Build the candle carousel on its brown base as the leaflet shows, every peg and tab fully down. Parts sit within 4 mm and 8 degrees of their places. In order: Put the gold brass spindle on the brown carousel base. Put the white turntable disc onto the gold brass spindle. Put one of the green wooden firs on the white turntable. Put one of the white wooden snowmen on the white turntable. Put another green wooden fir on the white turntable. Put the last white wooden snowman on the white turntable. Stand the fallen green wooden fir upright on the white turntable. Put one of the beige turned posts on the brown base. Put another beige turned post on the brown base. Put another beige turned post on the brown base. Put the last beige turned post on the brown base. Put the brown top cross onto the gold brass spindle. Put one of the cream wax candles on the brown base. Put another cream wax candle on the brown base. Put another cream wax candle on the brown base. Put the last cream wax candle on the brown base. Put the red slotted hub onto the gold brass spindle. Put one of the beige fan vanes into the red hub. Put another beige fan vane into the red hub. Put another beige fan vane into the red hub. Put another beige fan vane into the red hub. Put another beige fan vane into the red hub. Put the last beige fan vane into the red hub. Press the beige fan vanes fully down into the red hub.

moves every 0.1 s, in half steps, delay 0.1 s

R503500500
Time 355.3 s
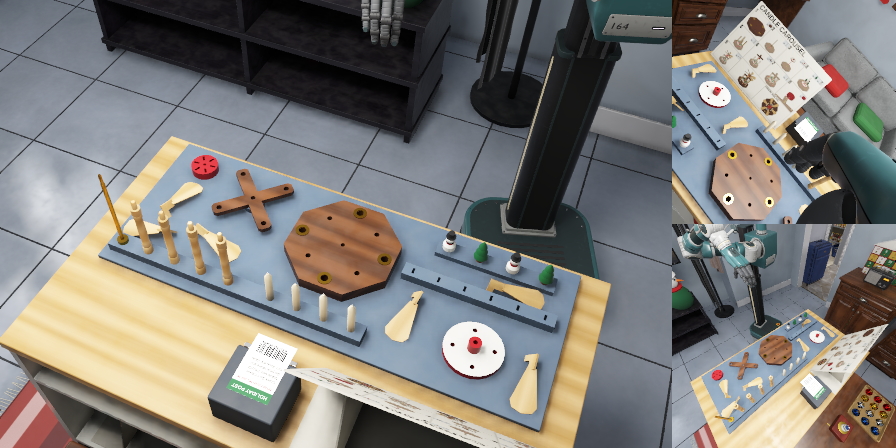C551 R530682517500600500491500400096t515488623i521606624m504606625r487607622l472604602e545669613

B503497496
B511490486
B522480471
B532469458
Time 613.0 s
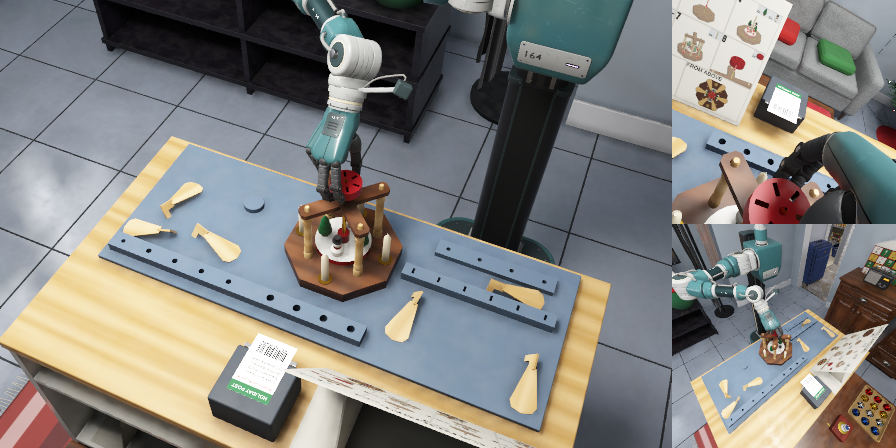C551 R510732465517598491447501415052t515511624i524578626m506578625r490543556l478542551e489683569

Rt501514499i499493499m500493499
R503500503t500505500i500498500m500498500
Rt500499500i500501500m500501500
Rt500499500m500501500
Rt500498500i500502500m500502500
Rt500498500i500502500m500502500
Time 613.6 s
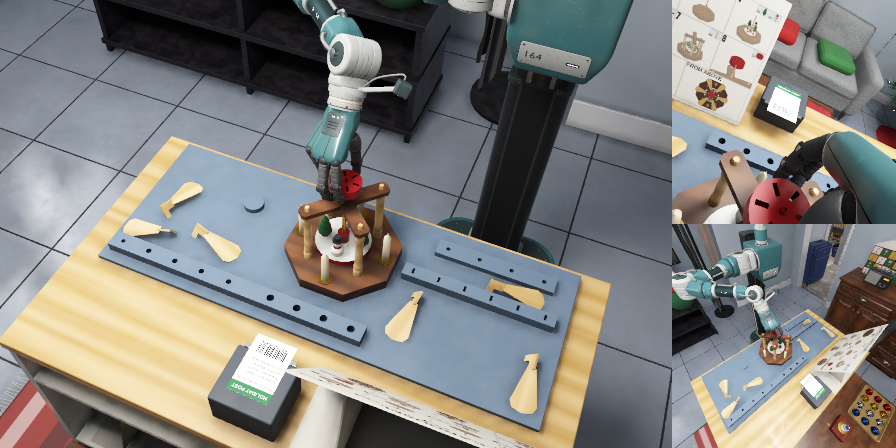C551 R510732465517598491447501415056t515509624i525579626m506580625r490543556l478542551e489683569

Rt500495500i500507500m500506500r500499501l500499501
Rt500495500i499510500m500508500r500498504
Rt500497500i499508500l501498505
Rr500499507l501499503
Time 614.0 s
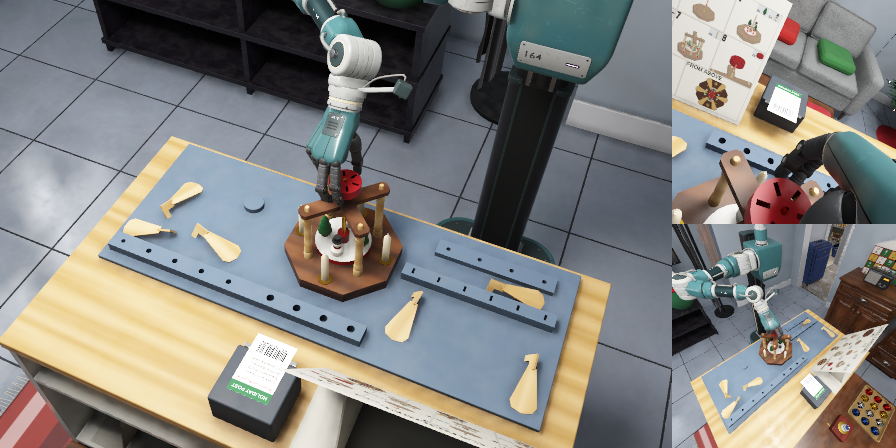C551 R510732465517598491447501415066t515505625i524586626m506586625r490542557l478541552e489683569

R503494500l500499503
R504476502r500500504l500499504
R506458498500498500500r500500502
R514456482504486499500r500500502l501500503
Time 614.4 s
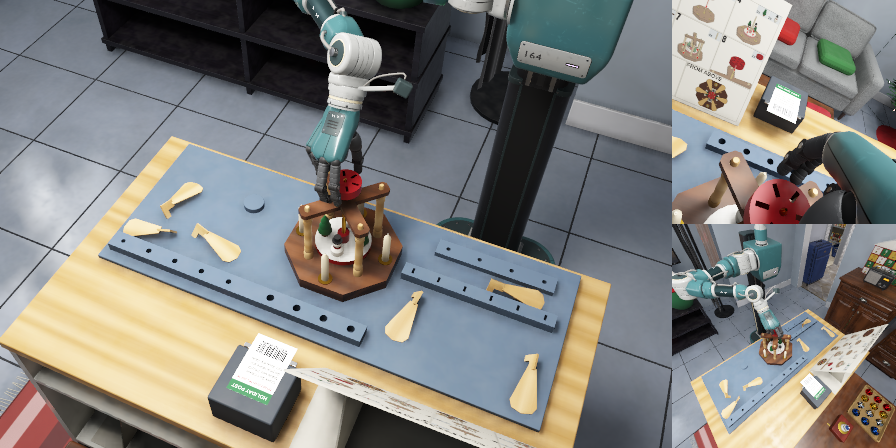C551 R510730465517598491447501415070t515504624i524590626m506589625r490541564l478539556e489683569

R528468462510472496500
R542482439514456495500l500500501
R553494424519444494500l500500501
R556508421521438497500
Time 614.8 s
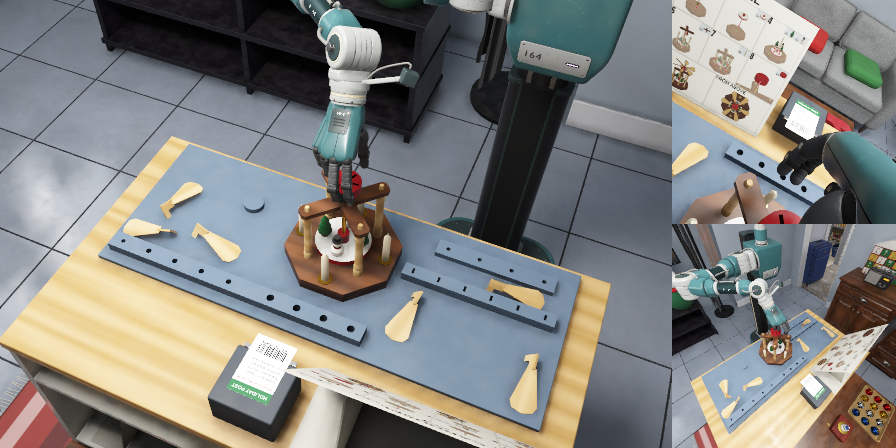C551 R515723458520598500464508407070t515504624i524590626m506589625r490541566l479539559e488680559

R553524427521436500500e514490379
R549542438521436503500e522498382
R545558445521436506500
R540574452521436508500
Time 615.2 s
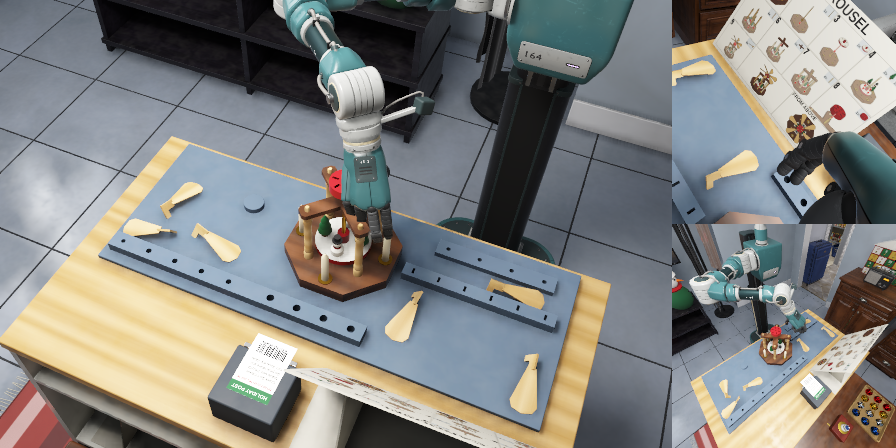C551 R525728443515596524509523403070t515504624i524590626m506589625r490541566l479539560e490678533

R538582456521436511500
R538586459521438511500
R538586459521438511500
R537586460521436511500e578534397
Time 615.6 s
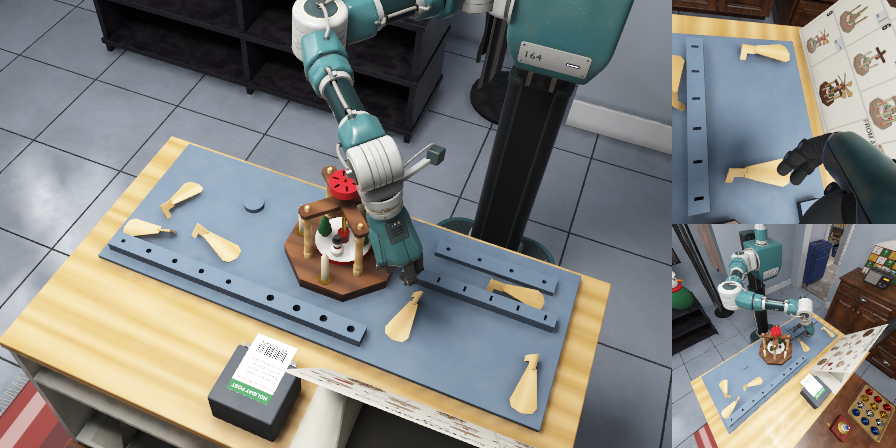C551 R532745434494591541549538421070t515504624i524590626m506589625r490541566l479539560e500684510

R535584461519438513500
R532574467516446512500
R526558475514456509500
R515532487507474505500
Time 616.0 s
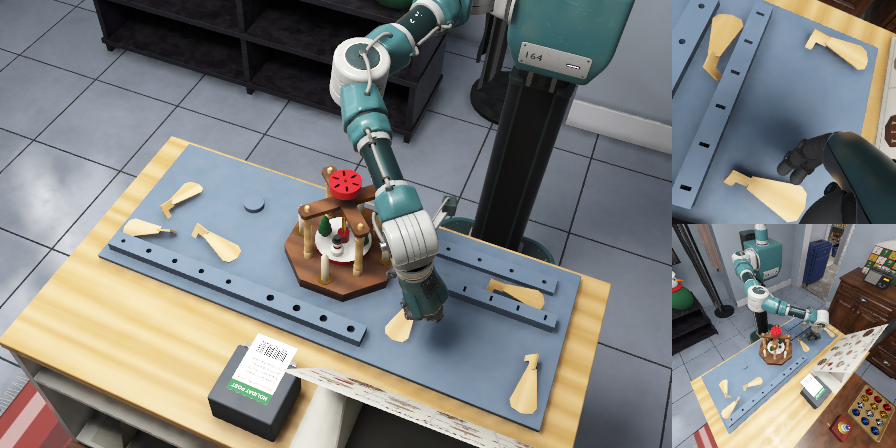C551 R538763426468583545572552455070t515504624i524590626m506589625r490541566l479539560e517692490

hold
hold
hold
hold
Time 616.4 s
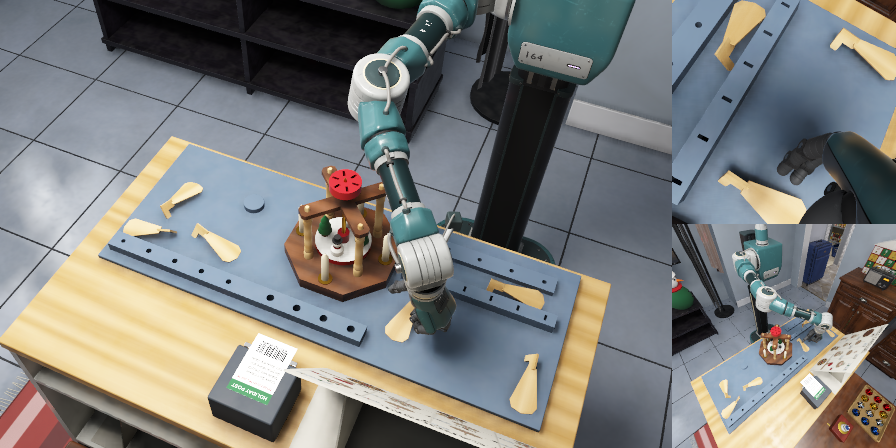C551 R539767424461581543576555465070t515504624i524590626m506589625r490541566l479539560e523695486

hold
Rt500505500i500497500m500494501
Rt500511500i500491500m500489501
Rt500511500i500490500m500488500
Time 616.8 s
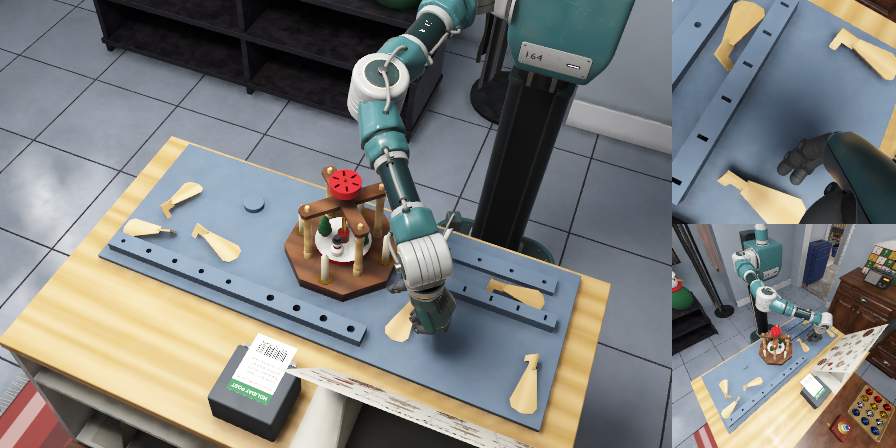C551 R539767424461582543576555465069t515505625i524589626m506588625r490541566l479539560e523695486

Rt500511500i500490500m500488500
Rt500510500i500489500m500487500
Rt500509500i500487500m500488500
Rt500510500i500486500m500494500
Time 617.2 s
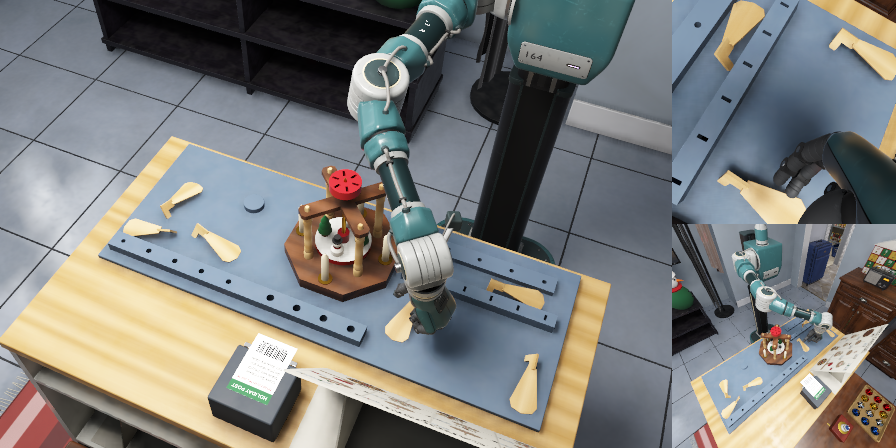C551 R539767424461582543576555465041t515518625i524576626m506572626r490541566l479539560e523695486

Rt500510500i500493500m500495500
Rt500501499i500497499m500498499
Rt501506498i500495498m500494498r500500499l500500499
Rt500501500i500498500m500499500r500499500l501500500
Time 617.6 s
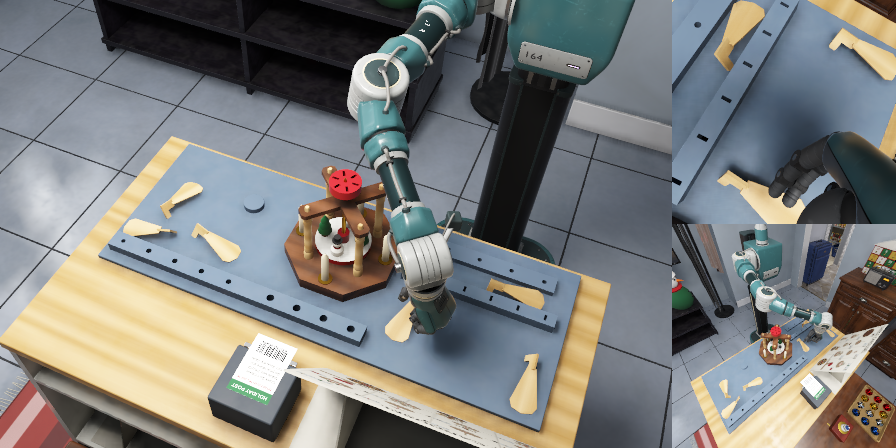C551 R539767424461582543576555465021t515529625i524564626m506564626r490541566l479539560e523695486

Rt501507499i500496499m500497499r500500499l500500499
Rt501511498i499495499m500496499r500500497l500500498
Rt500500501i500501500m500501500r499500500l500500501
R511506509t499500500i500500501m500500501r500500501l500500501
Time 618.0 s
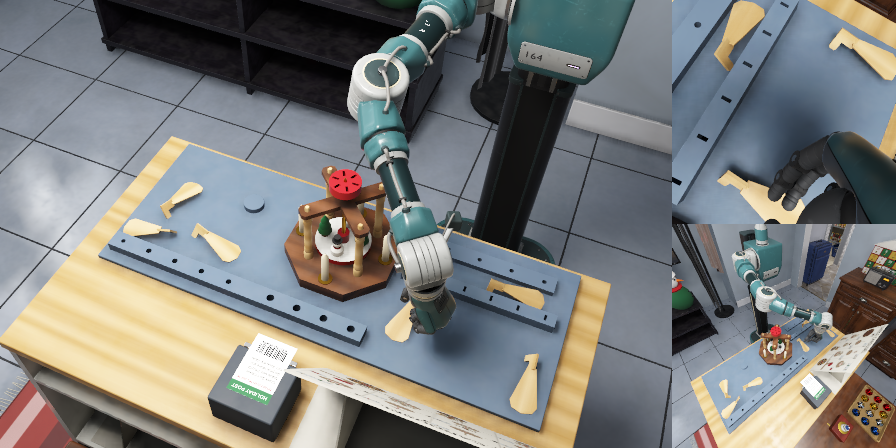C551 R539767424461582543576555465010t516534623i523559624m506560624r490540565l479539559e523695486

R523518520t499494501i501504501m500503501
R533528532
R539530535t500498501
R532530533499500498500
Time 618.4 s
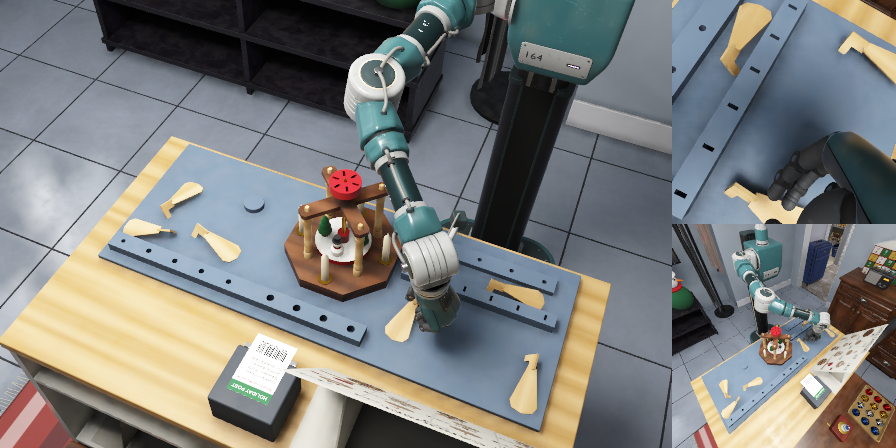C551 R543770427461582543576555465015t515532624i524562625m506562625r490540566l478539560e521696487

R515528527
R500526518
R493524514e497510503
R494518511e497504503
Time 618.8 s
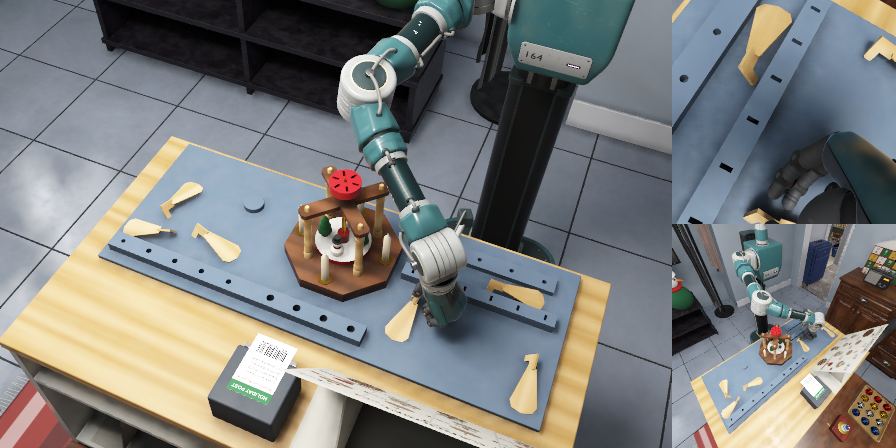C551 R547776433462582543576554464016t515531625i524562625m506562625r490540566l478539560e518699490

R498508507
hold
hold
Rm500501501
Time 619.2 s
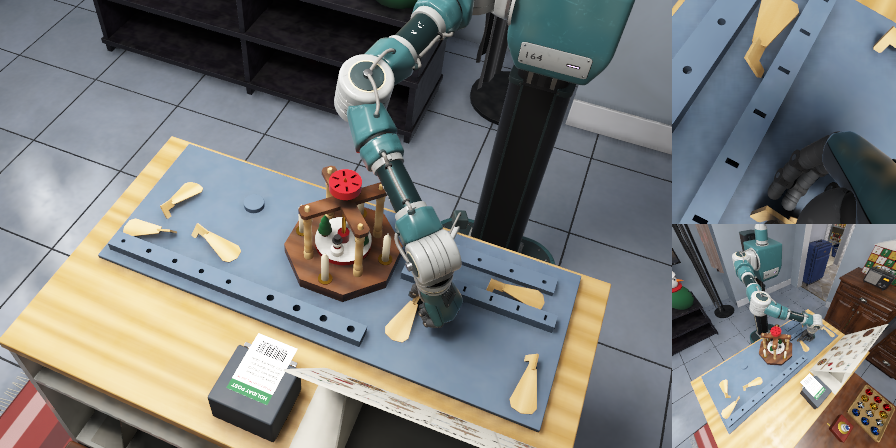C551 R546779434462582543576554464016t515531625i524562625m506561625r490540566l478539560e517700491

hold
Rt500504500i500498500m500499501
Rt500506500i500495500m500495500
hold
Rt500505500i500495500m500494500
Rt500505500i500495500m500495500
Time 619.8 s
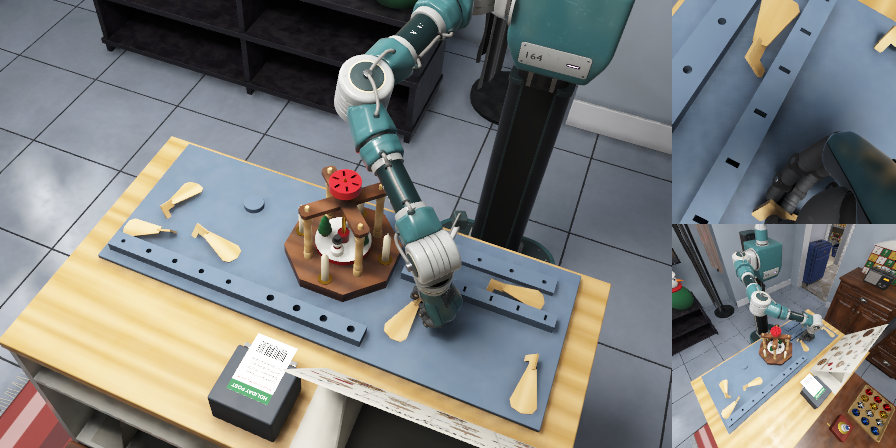C551 R545779434462582543576554464006t515537625i524558625m506557625r490540566l478539560e517700491

R503498500t500505500i500495500m500495500
Rt500502499i499499499m500499499
Rt501507497i499498499m500498498r500500499l501500499
Rt501513495i498496498m499495497r500500497l501500497
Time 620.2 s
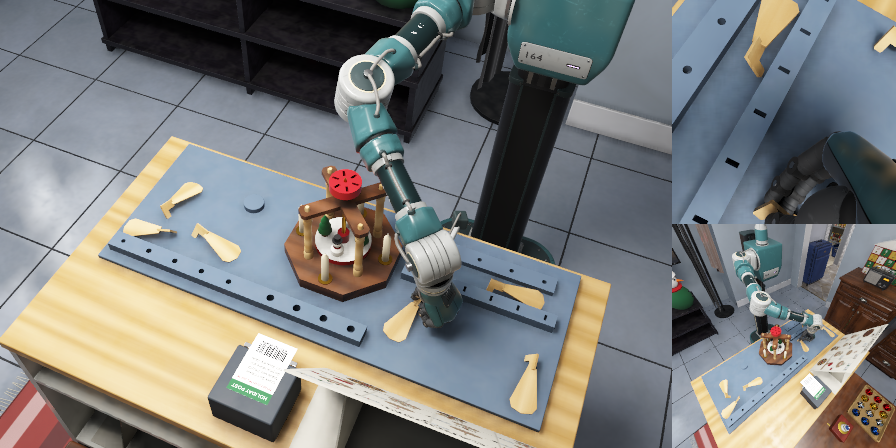C551 R545779434462582543576554464002t515538625i524555625m506554626r490540566l478539559e517700491

Rt502515494i498493498m499493497
R501496502r500500497l501500497
R501478502500502500500i499493497r500500497l501500498
R500454503500504500500t501513495l500500498
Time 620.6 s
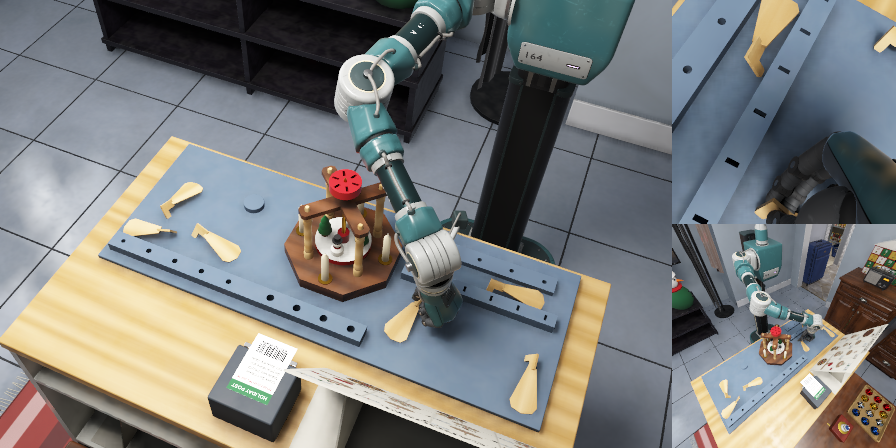C551 R545778434462582543576554464000t515540624i523555626m506554625r490540562l479539556e517700491

R495432507497514500500r500500497l500500498
R489418512496524501500
R483404517496530501500i499494498r500501497l500501498e462450533
R483396517494534500500e464444534
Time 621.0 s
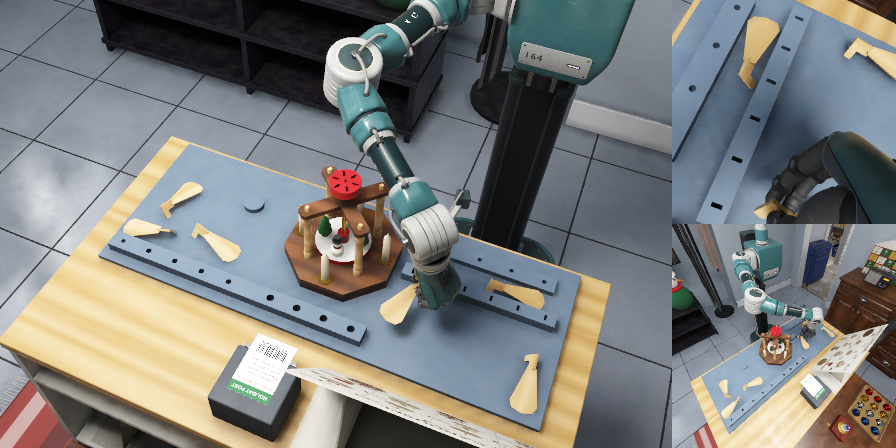C551 R544764436467583545571553454000t515540624i524555625m506554625r491540559l479539554e512693494

R482392519494536500500
R483392520496536498500r499501498l500501498
R480392520496538498500e473446542
R479394521496540501500
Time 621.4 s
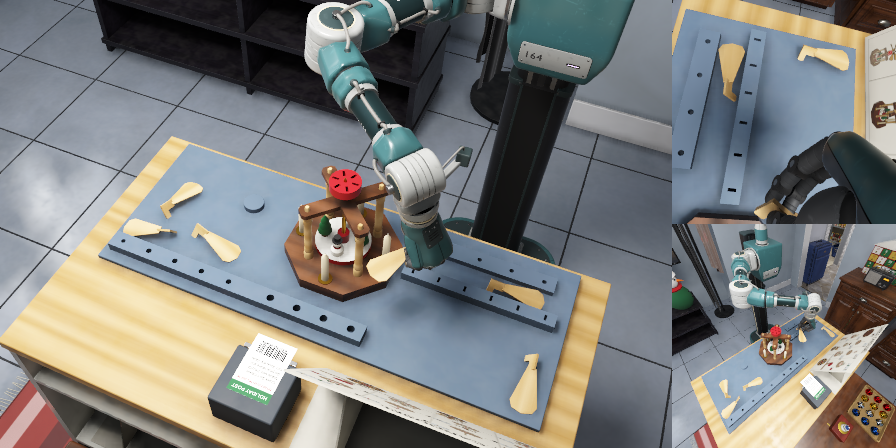C551 R540741440480585549558551436000t515540624i524555625m506554625r490541557l479541552e504682503

R474402525494550502500
R470416532493560504500r500502499l500501500
R462438536491564505500
R462460536491566505500
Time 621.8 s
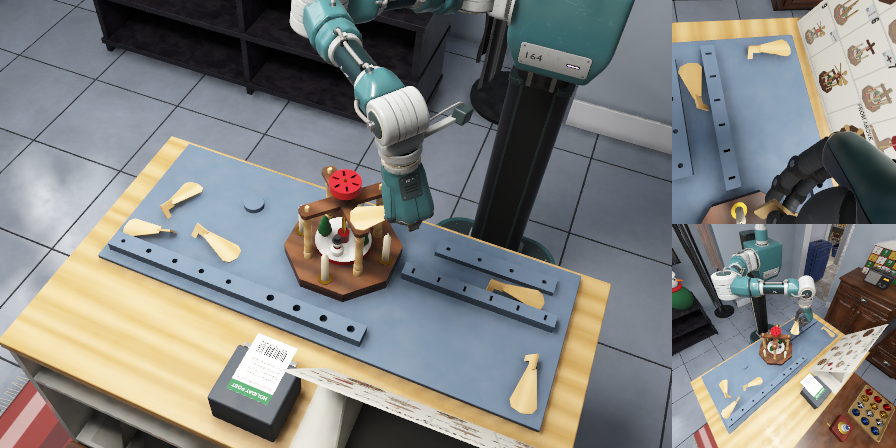C551 R534722445498587549528548417000t515540624i524555625m506554625r490543556l478542551e498672515

R462480536492568507500e476484569
R464490537494568508500
R465494536494568508500
R465496536494568508500
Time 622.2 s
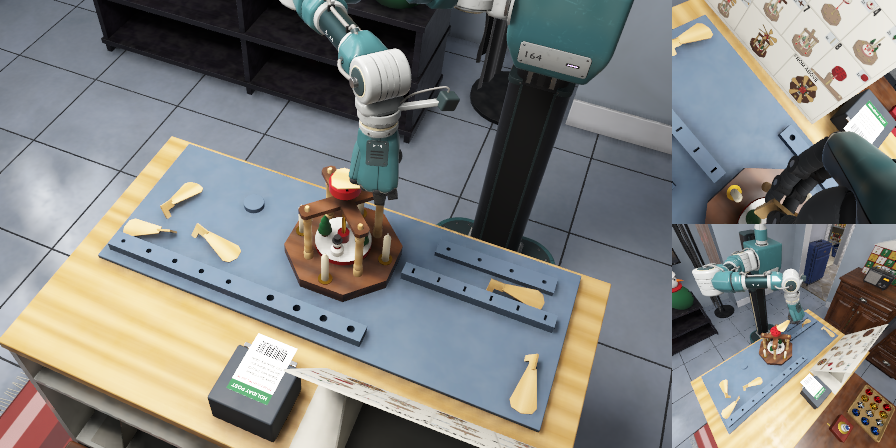C551 R526718452517589541483544412000t515540624i524555625m506554625r490543555l478542551e493668529

R465496539495568510500
R465494539496566511500
R466494537499566511500e495494537
R466494537499568511500e498492528
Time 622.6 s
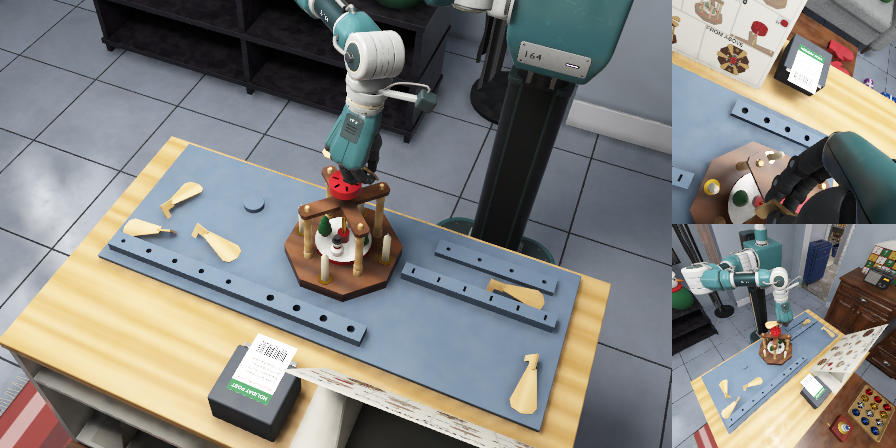C551 R518718460528592528440539430000t515540624i524555625m506554625r490543555l478542551e490669540

R468496536501568510500e497496527
R469496538501566510500e499498520
R469498538501564510500e500496516
R474502534501558510500e499500514
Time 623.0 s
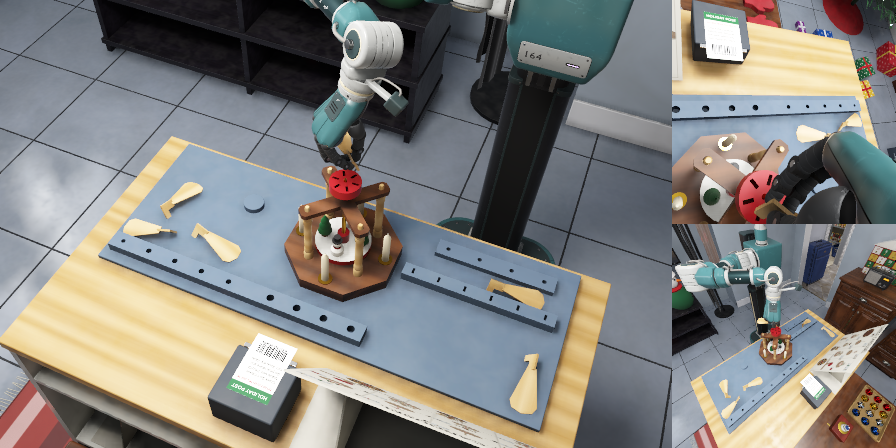C551 R511717467532594514412534467000t515540624i524555625m506554625r490543555l478542551e490667546

R483518523501540507500
R492532512501522504500
R498526504
hold
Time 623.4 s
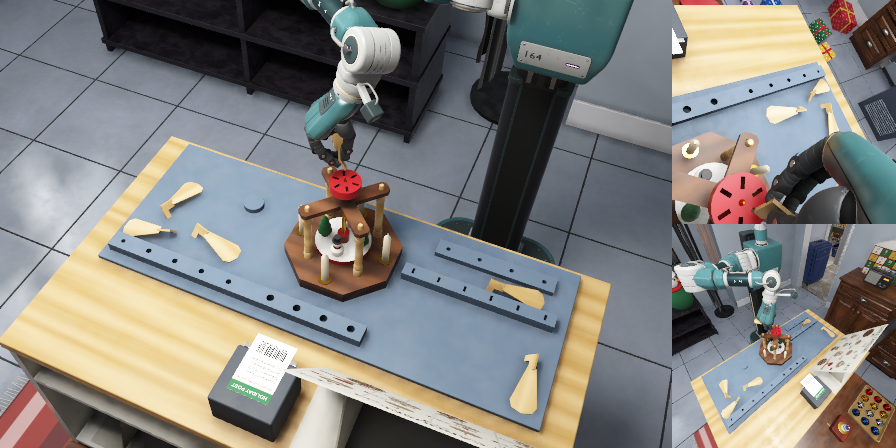C551 R507722471531595507405531491000t515540624i524555625m506554625r490543555l478542551e490668548

hold
hold
R503500503496496498500t502518493i498491497m500490495
R501502504489488494500t502519492i498490496
R500504506488486492500m499490494
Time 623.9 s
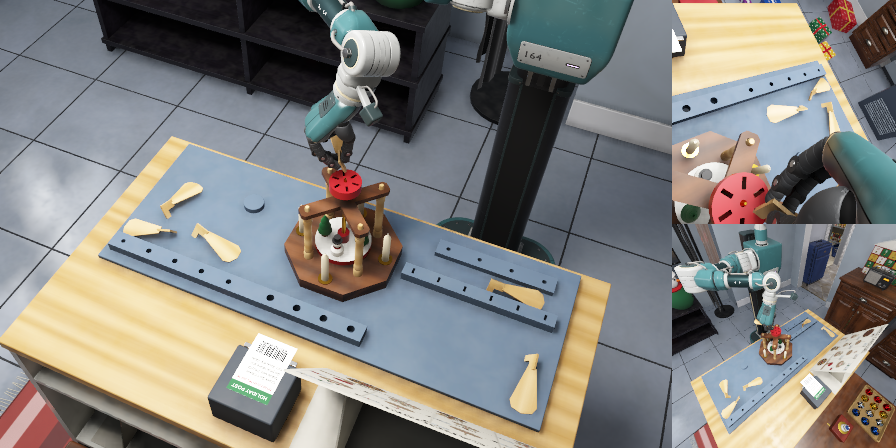C551 R507722471531595506406531490000t515540624i524555625m506554625r490543555l478542551e489669548

R500504506492492494500
R503504503
R504504502
hold
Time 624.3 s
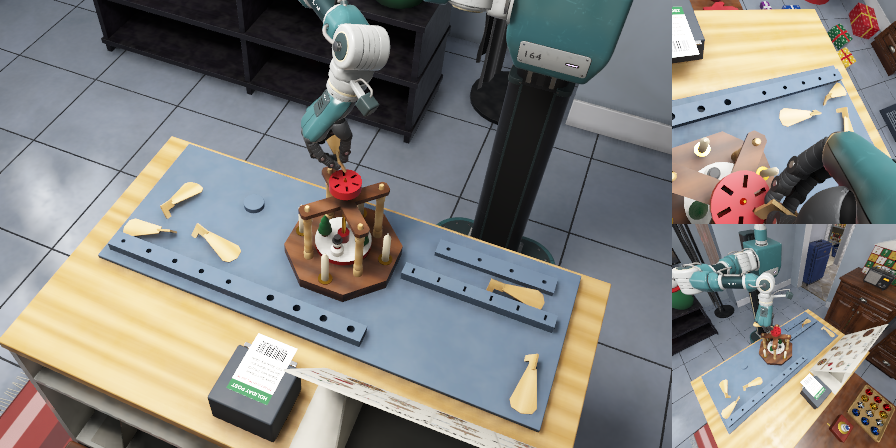C551 R507723471535594502408535482000t515540624i524554625m506553625r490543555l478542551e489672553

R503502503
R503502503
R503504503
hold
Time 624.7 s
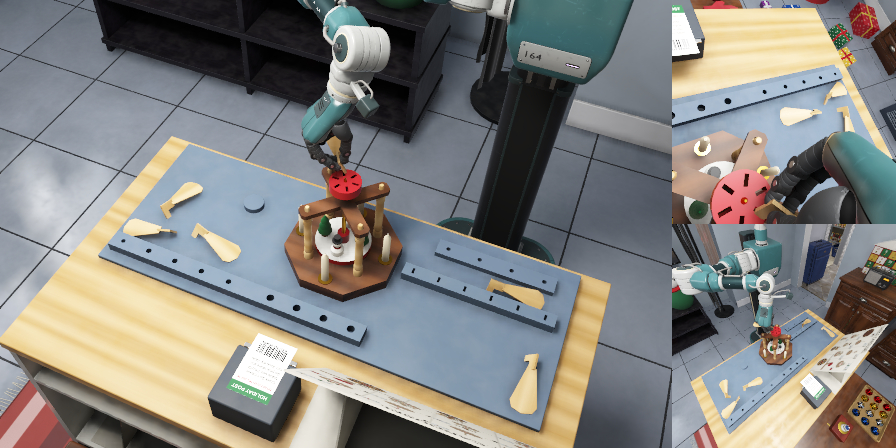C551 R507724472535594502408534482000t515540624i524554625m506553625r490543555l478542551e489672554

hold
hold
R506498500499500508500
R511498501497500524500
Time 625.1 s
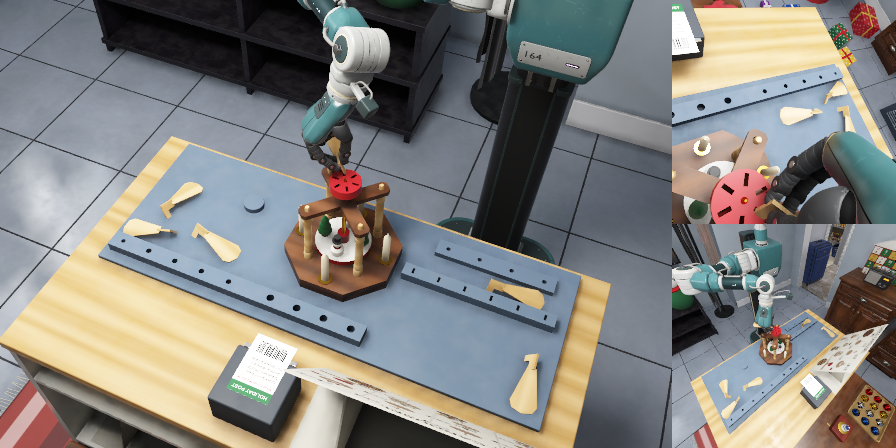C551 R507724472535594502408535482000t515540624i524554625m506553625r490543555l478542551e489672554

R517498501496500535500
R518498500495500539500
R516500500498500534500
R513504499500502524500
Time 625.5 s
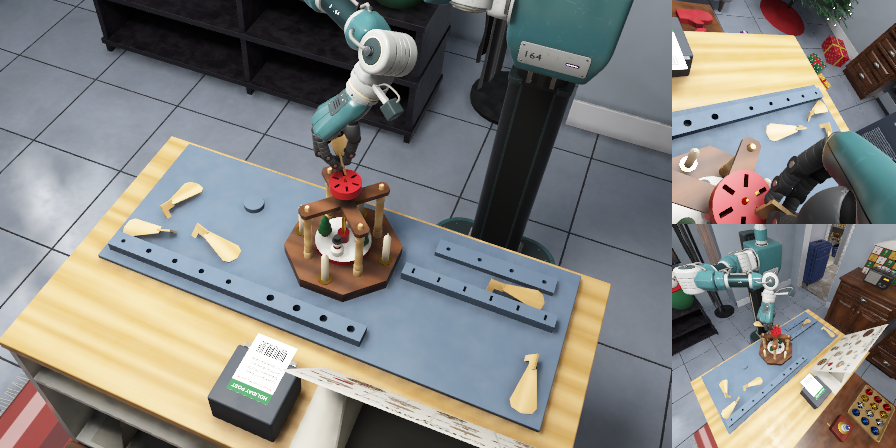C551 R509725472514599500403514482000t515540624i524554625m506553625r490543555l478542551e489670550

R507506499502502514500
R506510500
R504514502500500500500
R503498500500500500500
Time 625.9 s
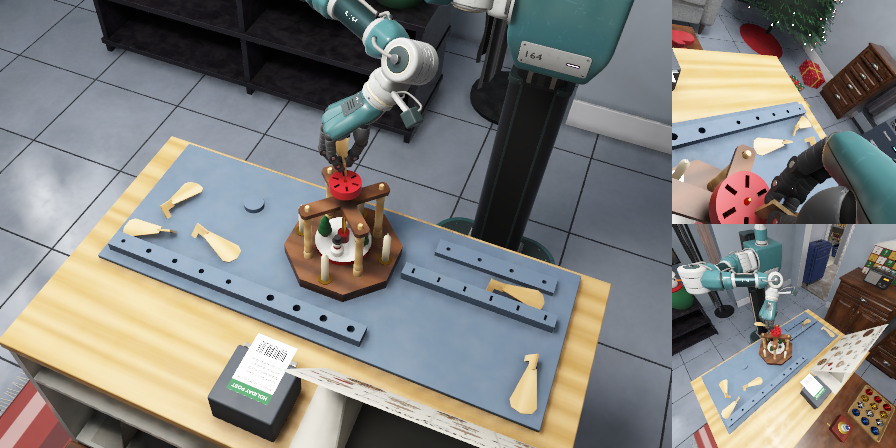C551 R509725471502600500402502483000t514540624i524554625m506553624r490543555l478542551e490669545

hold
hold
hold
hold
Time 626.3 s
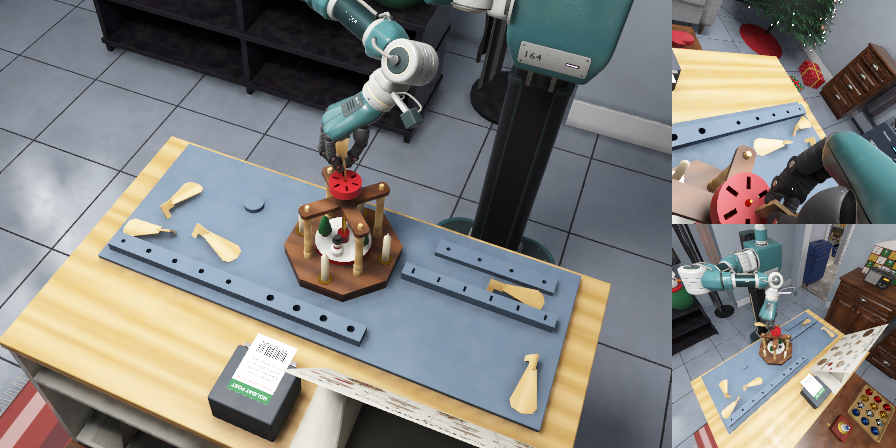C551 R509725471502600500402502483000t514540624i524554625m506553624r490543555l478542551e490669545

hold
hold
hold
R504490502
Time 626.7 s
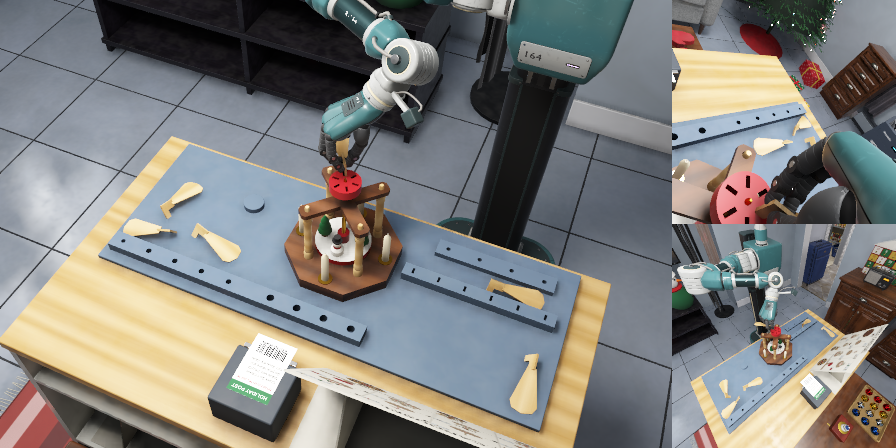C551 R509725471502600500402502483000t514540624i524554625m506553624r490543555l478542551e490669545

R504482502500502497500
R500482500502502490500
R494488500505502482500
R492496499507502475500
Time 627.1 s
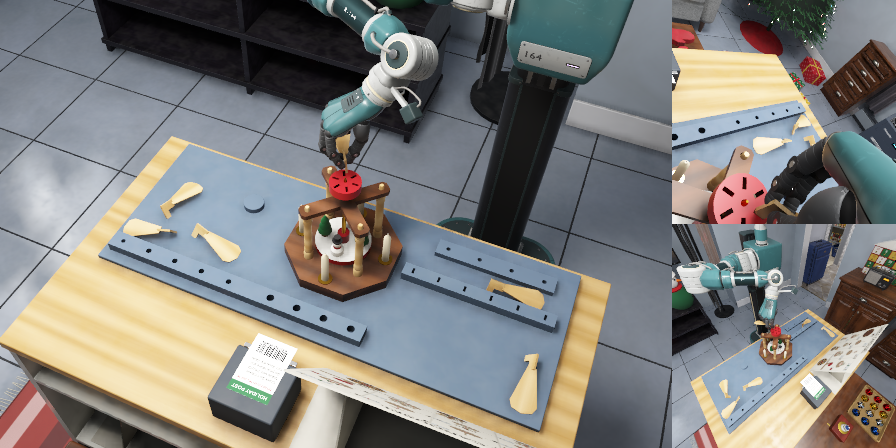C551 R509723471505600501401505483000t514540624i524554625m506553624r490543555l478542551e490669545

R490502498508502472500
R490504498509504471500t503520492i497491496m500491496
R492504499508504472500
R496500501504502483500
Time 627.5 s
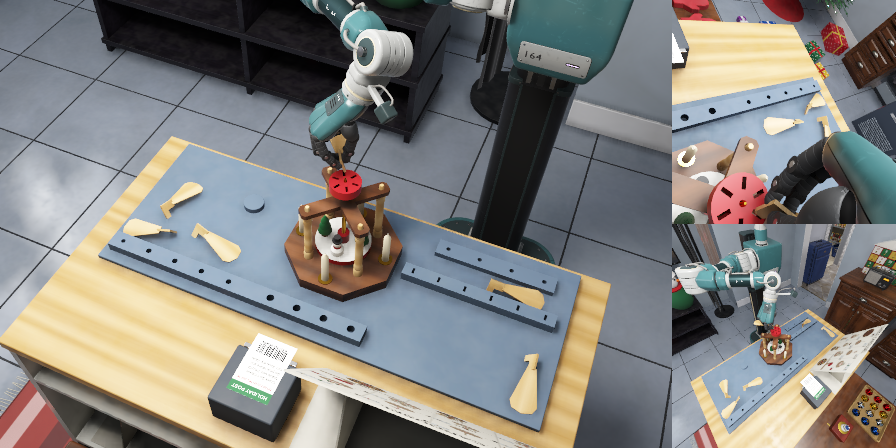C551 R508723471524597506404525486000t515540624i524554625m506553624r490543555l478542551e489670548

R501498502
R504498502500500500500
hold
hold
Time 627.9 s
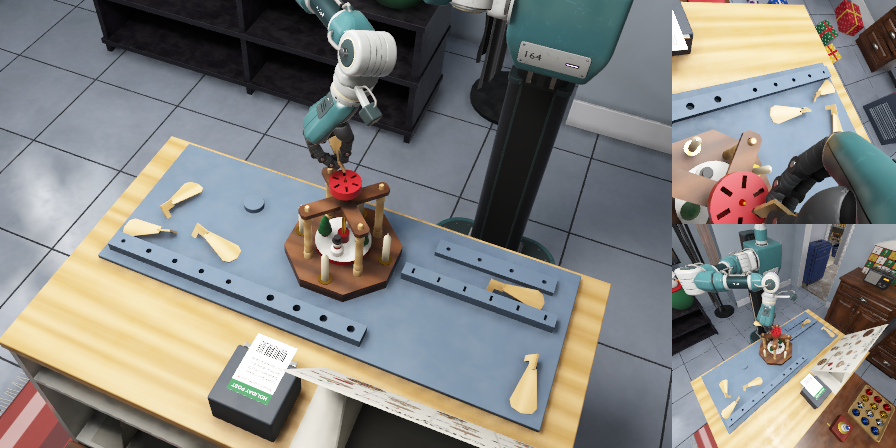C551 R507723471531595508406532488000t515540624i523554625m507554625r490543555l478542551e489671548

hold
R501500502
hold
R503500503
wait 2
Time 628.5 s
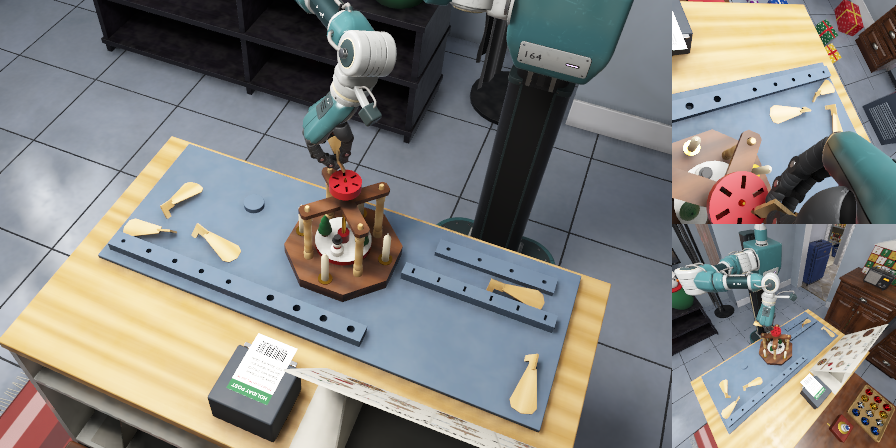C551 R507723471531595508406532488000t515540624i523554625m507554625r490543555l478542551e489671549

hold
R503500500499498496500
R503500500495498491500
R503500503492498491500
hold
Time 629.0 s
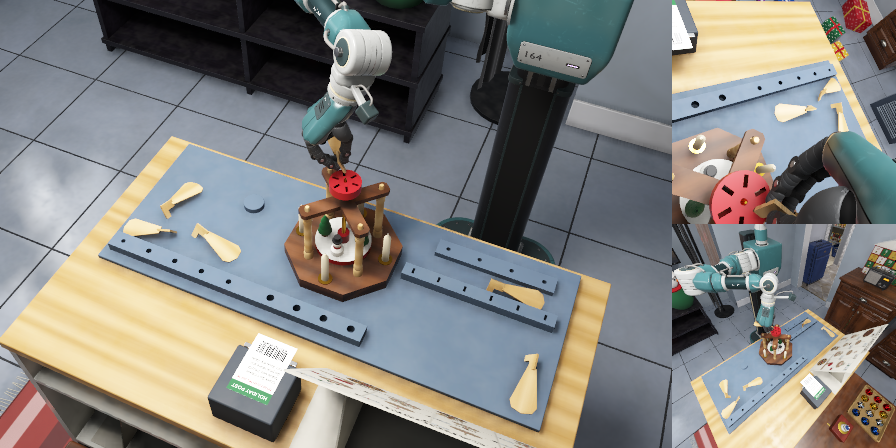C551 R507723471535593506408536486000t515540624i523554625m507554625r490543555l478542551e489672550

R503502503
hold
R504504502
R503502503
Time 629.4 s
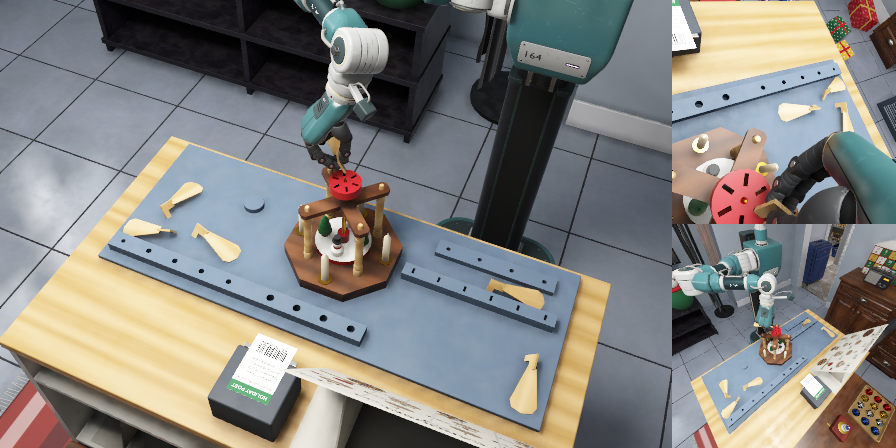C551 R507724471536593505408536485000t515540624i523554625m507554625r490543555l478542551e489673552

R503502503
R503502503
hold
R501500502
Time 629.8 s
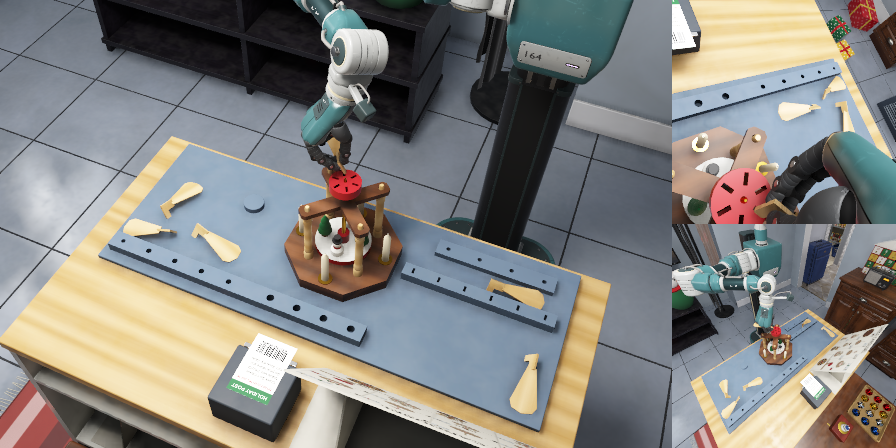C551 R507724472536593505408536485000t515540624i523554625m507554625r490543555l478542551e488673552

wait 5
R506498500
hold
hold
Ri499492497m498490495
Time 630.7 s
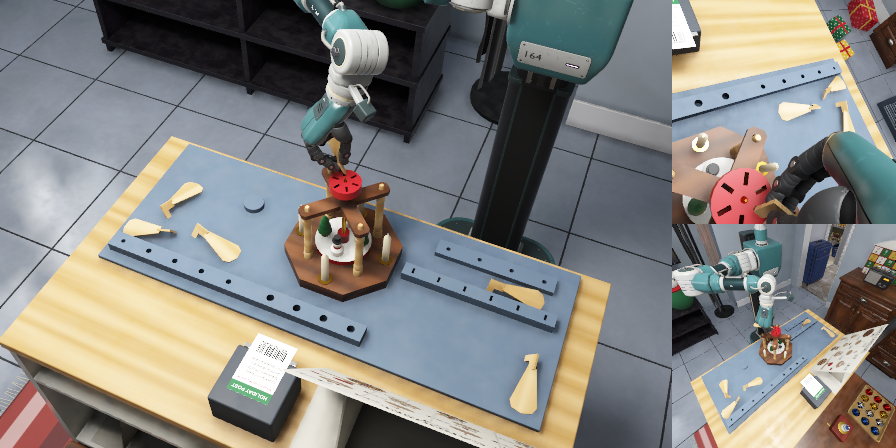C551 R507724472536593505408536485000t515540624i523554625m507554625r490543555l478542551e488673552

hold
R504498502500500503500
R508498501498500515500
R513498499497500530500
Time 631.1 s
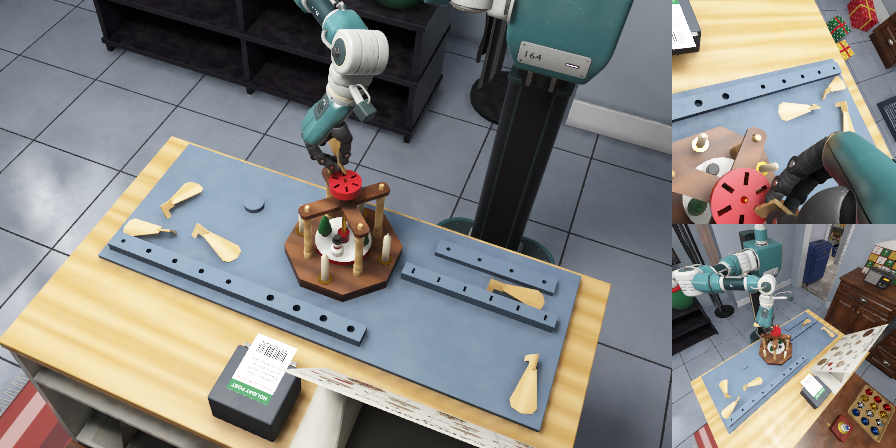C551 R507724472536593505408536485000t515540624i524554625m505554625r490543555l478542551e488673552

R517498498496500538500e503486476
R518498500496500538500e505482472
R516502500499500530500
R510504499502500520500
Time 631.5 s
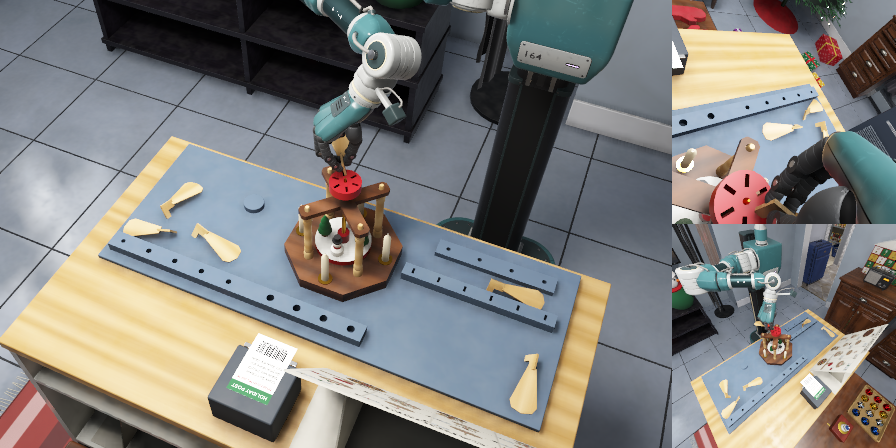C551 R509725471513599502402513484000t515540624i524554625m505554625r490543555l478542551e489670547

R504508499
R503510500
R503514503499498498500
R503498500500500500500
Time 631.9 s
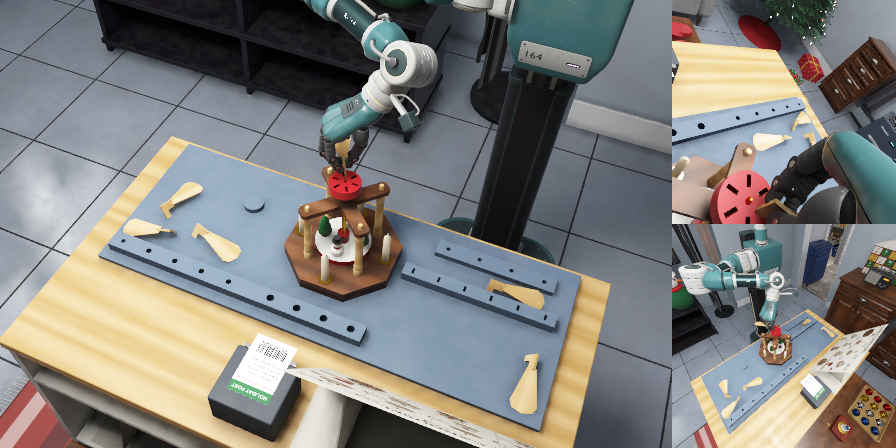C551 R509726471504600503401504484000t515540624i524554625m505554625r490543555l478542551e490669543

hold
hold
hold
hold
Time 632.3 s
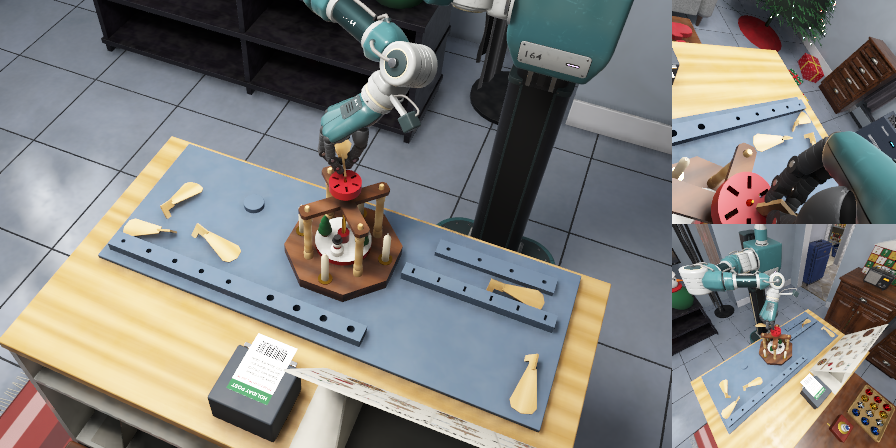C551 R509726471504600503401504484000t515540624i524555625m505554625r490543555l478542551e490669543

Rt502519493i497491496
R504494502
R504484502502498499500
R501480502505498496500
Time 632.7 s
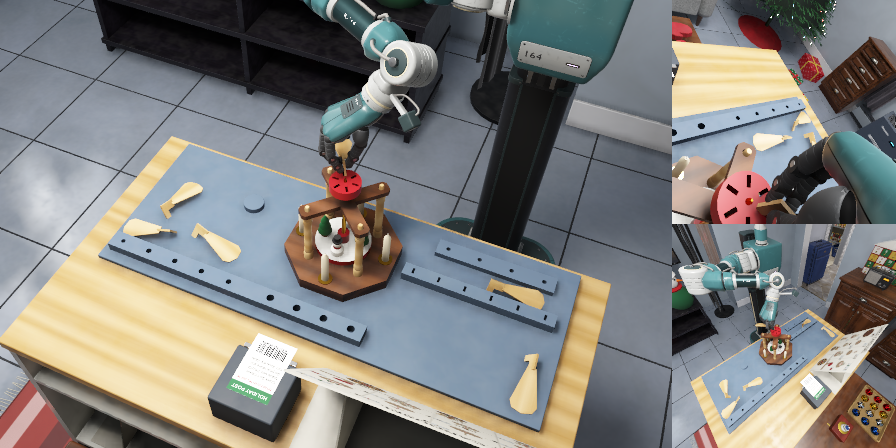C551 R509725471504600503401504484000t515541624i523555625m505554625r490543555l478542551e490669543

R497484500511500488500
R493492498514500480500
R492498497519500476500
R490502498520498474500
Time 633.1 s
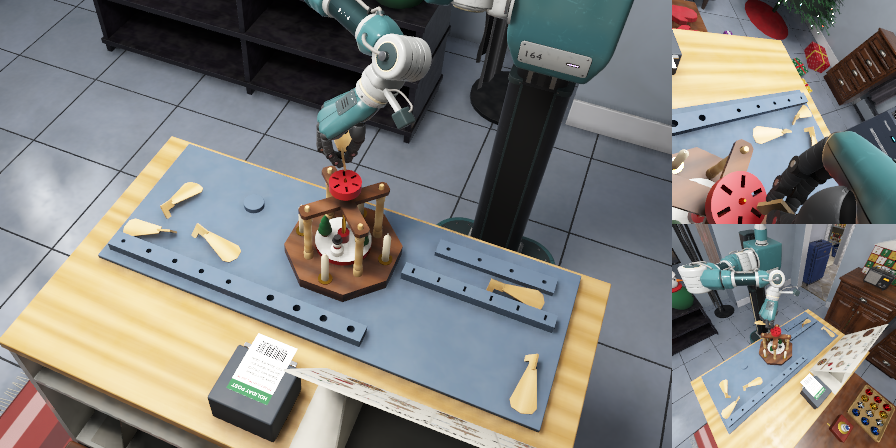C551 R509722471512599509402513484000t515541624i523555625m505554625r490543555l478542551e490668544

R492502499522498473500t501518492i498489496
R494502500516498478500
R500500500506500489500
hold
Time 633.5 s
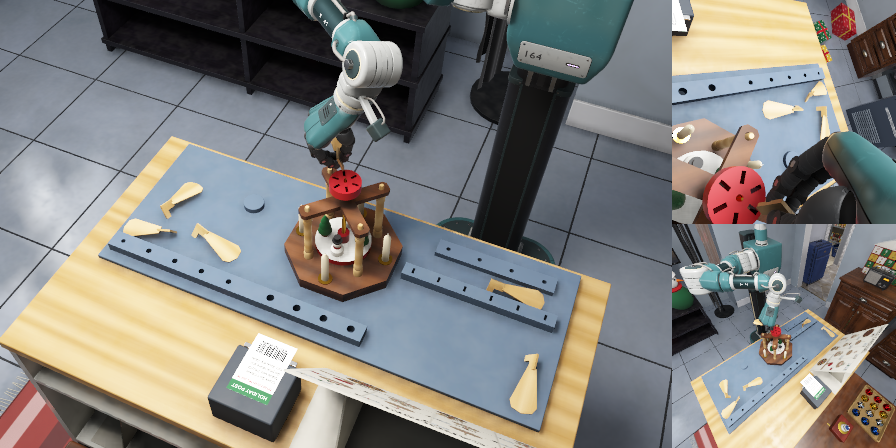C551 R507723471529593523406533486000t515541624i523555625m505554625r490543555l478542551e490669542

hold
hold
R495484504500498500500
R488474511500494500500
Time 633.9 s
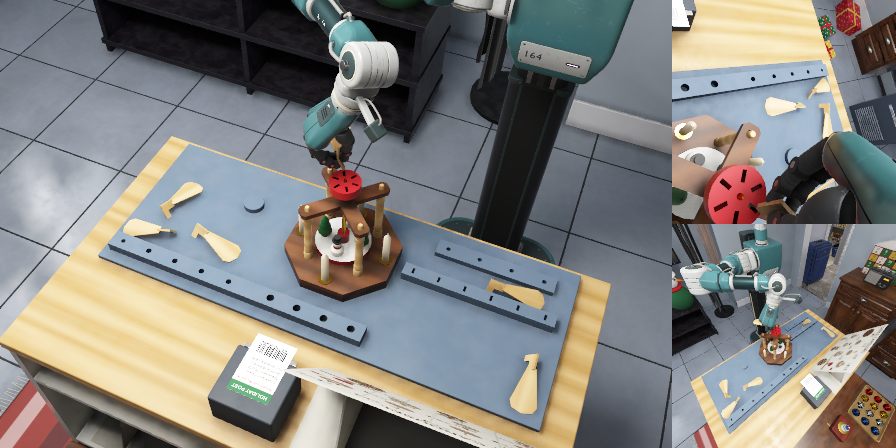C551 R507722471530592523407534487000t515540624i523555625m505553625r490543555l478542551e490669542

R467494526499488498500
R448528540497480497500e492520563
R433552548498476494500
R432560549496474495500
